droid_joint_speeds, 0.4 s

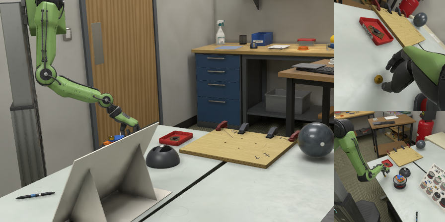R joints -14 15 81 -33 26, 373 -296 790, -1 1 -100, 95 -31 -1, 36, tips 15 21 125, 24 72 125, 7 72 125, -10 40 66. Torso joints 904. Base. Camera 133 -2298 1446, 20 95 -25, 97 -22 -5

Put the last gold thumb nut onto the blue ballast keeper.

[0.03, -0.06, -0.11, 0.12, -0.16, 0.62, 0.000, 0.000, 0.000, 0.000, 0.000, 0.000, 0.000, 0.000, 0.000, 0.000, 0.000, 0.000, 0.000, 0.000, 0.000, 0.000]
